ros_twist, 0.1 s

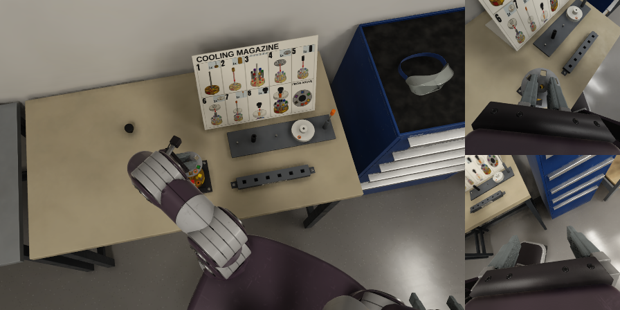R 180 -362 249, 61 30 -73, 33 -94 -10, 94. L 287 412 195, 56 -25 -79, -41 -91 0, 23. Base. Camera -31 126 1396, 31 13 -94, 40 -92 0

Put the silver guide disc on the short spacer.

right_twist: {linear: {x: 0.000, y: 0.000, z: 0.000}, angular: {x: 0.00, y: 0.00, z: 0.00}}
right_gripper: {position: 0.094}
left_twist: {linear: {x: 0.002, y: 0.002, z: -0.026}, angular: {x: 0.00, y: 0.00, z: 0.00}}
left_gripper: {position: 0.014}
cmd_vel: {linear: {x: 0.000, y: 0.000}, angular: {z: 0.00}}
